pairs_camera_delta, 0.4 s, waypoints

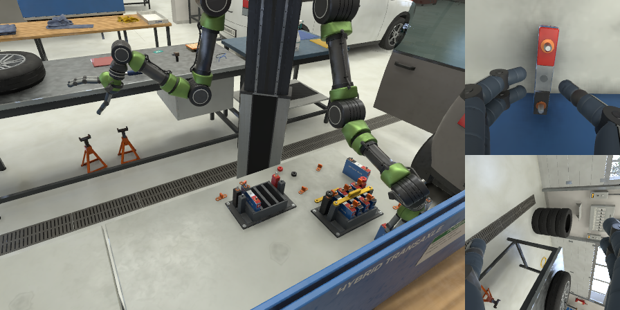R -577 -226 1151, -85 52 5, -42 -63 -66, 126, tips 0 -75 146, 12 74 147, -12 74 147. L 576 267 1011, -3 80 60, 91 -22 34, 36, tips 0 27 145, 12 -26 147, -12 -26 147. Base. Camera 911, 3 -80 -60

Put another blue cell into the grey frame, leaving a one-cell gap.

R: position x=+0 y=+0 z=+0 index index_x=+0 index_y=+0 index_z=+0 middle middle_x=+0 middle_y=+0 middle_z=+0 | L: position x=+1 y=+30 z=+21 grip=+1 thumb thumb_x=+0 thumb_y=+0 thumb_z=+0 index index_x=+0 index_y=+0 index_z=+0 middle middle_x=+0 middle_y=+0 middle_z=+0
